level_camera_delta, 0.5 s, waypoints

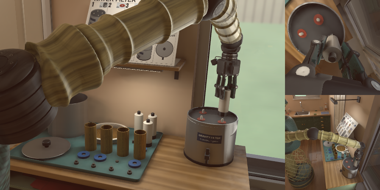R 363 356 1206, 0 100 0, 92 0 39, 42. Base. Camera 631, 1 30 96, 100 -3 0

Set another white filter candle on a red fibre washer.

R499491501500500500511
